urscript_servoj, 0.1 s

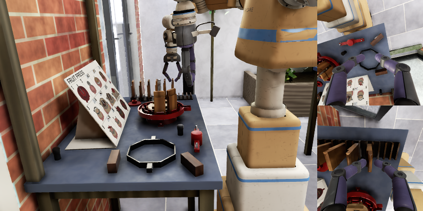R joints 96 59 -121 91 -64 3 -58, 368 -453 114, 0 0 -100, -100 -1 0, 16, tips 0 -16 146, 0 16 146. L joints 128 36 -124 124 -62 25 70, 310 246 276, -9 -6 -99, 23 97 -8, 22, tips 0 19 146, 0 -19 146. Torso joints 592. Base. Camera 353 950 441, 7 -94 -32, -100 -5 -5
servoj([1.6803, 1.0214, -2.1167, 1.5831, -1.1119, 0.0480, -1.0188]) # right
rq_move(224) # right
set_thumb([0.000, -0.016, 0.146]) # right
set_index([0.000, 0.016, 0.146]) # right
servoj([2.2415, 0.6320, -2.1678, 2.1636, -1.0839, 0.4352, 1.2276]) # left
rq_move(211) # left
set_thumb([0.000, 0.019, 0.146]) # left
set_index([0.000, -0.019, 0.146]) # left
set_torso([0.592])
set_base([0.000, 0.000, 0.0000])

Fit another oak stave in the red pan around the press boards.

servoj([1.6759, 1.0227, -2.1153, 1.5852, -1.1055, 0.0395, -1.0102]) # right
rq_move(236) # right
set_thumb([0.000, -0.013, 0.146]) # right
set_index([0.000, 0.012, 0.146]) # right
set_index([0.000, -0.020, 0.146]) # left
set_base([0.000, 0.000, 0.0004])
